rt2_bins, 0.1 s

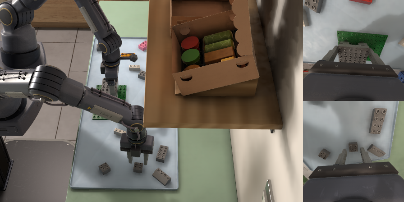R 566 -331 58, 1 0 -100, 99 -12 1, 43. L 451 33 72, 0 0 -100, 1 -100 0, 94. Base. Camera 646 -1364 1449, -2 69 -72, 100 2 -1

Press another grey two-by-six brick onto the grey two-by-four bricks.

0 128 128 128 128 128 128 154 128 128 127 128 128 128 59 128 128 128
